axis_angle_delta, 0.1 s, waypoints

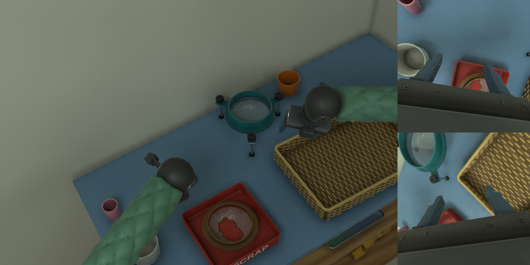R 803 -244 199, 40 0 -92, -56 -79 -25, 80. L 825 138 169, 41 -6 -91, 5 -99 9, 80. Camera 108 327 1288, 59 -23 -77, -47 -88 -9

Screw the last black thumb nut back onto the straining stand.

done
